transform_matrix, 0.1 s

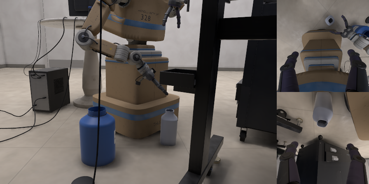R 334 -140 319, 43 53 -73, -78 63 0, 126, tips 0 -74 146, 0 74 147. L 290 -20 679, -11 0 -99, 0 -100 0, 126, tips 0 75 146, 0 -74 147. Camera 968 -1010 547, -67 71 -22, 73 69 2
right matrix: -0.464 -0.776 0.428 0.334 -0.565 0.631 0.532 -0.140 -0.683 0.005 -0.731 0.319; gripper: 0.126; thumb: 0.000 -0.074 0.146; index: 0.000 0.074 0.147
left matrix: 0.994 0.000 -0.111 0.290 0.000 -1.000 0.004 -0.020 -0.111 -0.004 -0.994 0.679; gripper: 0.126; thumb: 0.000 0.075 0.146; index: 0.000 -0.074 0.147

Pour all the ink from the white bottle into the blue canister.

right matrix: -0.462 -0.775 0.431 0.334 -0.564 0.632 0.531 -0.140 -0.684 0.002 -0.729 0.299
left matrix: 0.990 0.000 -0.139 0.292 0.000 -1.000 0.004 -0.020 -0.139 -0.004 -0.990 0.651
